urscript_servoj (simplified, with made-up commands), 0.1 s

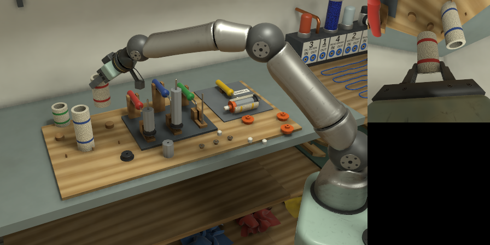R joints -1 37 -1 68 -13 25 18, 826 -22 231, 76 -11 -64, 15 99 0, 55. Torso joints 466. Base. Camera 144 995 825, 30 -79 -54, -94 -35 -1
servoj([-0.0164, 0.6509, -0.0232, 1.1933, -0.2323, 0.4439, 0.3161])
rq_move(128)
set_torso([0.466])
set_base([0.000, 0.000, 0.0000])

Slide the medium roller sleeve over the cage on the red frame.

servoj([-0.1956, 0.5732, -0.2400, 1.2826, -0.3080, 0.4896, 0.5730])
rq_move(139)
set_base([0.000, 0.000, -0.0003])
